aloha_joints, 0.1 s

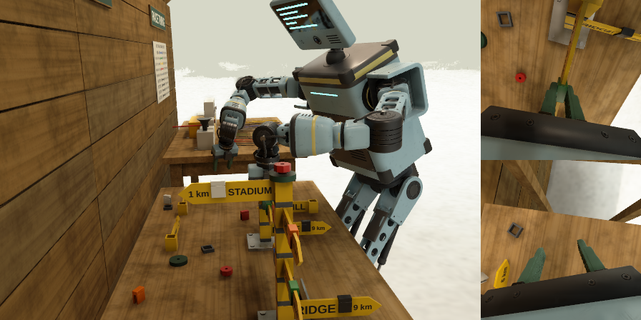R joints 119 67 -124 116 59 -84 -33, 404 -454 115, 1 -47 -88, -100 -1 -1, 58. L joints 101 47 -80 90 81 -88 -69, 547 282 182, -1 -4 -100, -93 37 0, 15. Torso joints 410. Base. Camera 1103 1367 610, -39 -89 -23, -91 41 -4
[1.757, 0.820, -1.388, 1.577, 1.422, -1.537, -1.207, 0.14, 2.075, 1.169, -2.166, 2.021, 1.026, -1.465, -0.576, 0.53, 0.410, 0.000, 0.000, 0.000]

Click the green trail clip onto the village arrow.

[1.757, 0.822, -1.380, 1.567, 1.437, -1.536, -1.222, 0.00, 2.073, 1.168, -2.167, 2.020, 1.025, -1.464, -0.575, 0.53, 0.411, 0.000, 0.000, 0.000]
